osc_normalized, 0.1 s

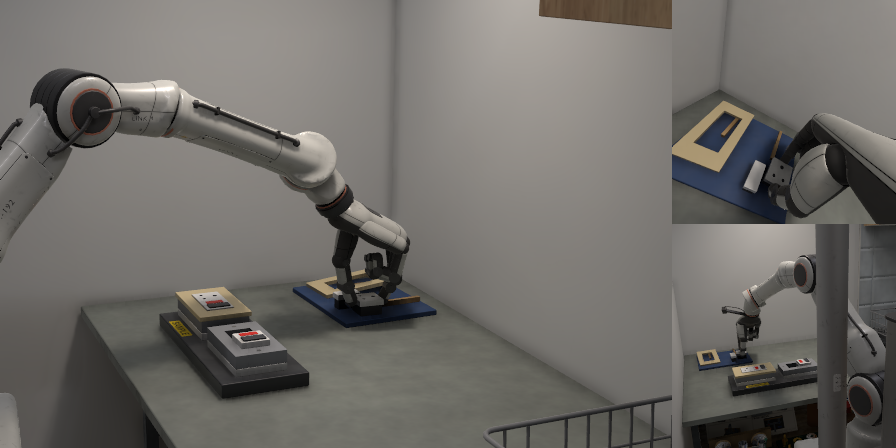R 788 288 904, 0 13 -99, 100 6 0, 21, tips 21 36 177, 21 95 178, 9 62 96, -14 58 86, -30 57 78. Camera 165 -1480 1485, 29 93 -24, 95 -30 1

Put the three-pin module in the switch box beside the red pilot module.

[0.000, 0.002, 0.011, 0.000, 0.000, 0.000, 0.90, 0.000, 0.000, 0.000, 0.001, -0.006, -0.001, 0.000, 0.000, -0.012, 0.001, 0.002, -0.012, -0.003, 0.004, -0.010]
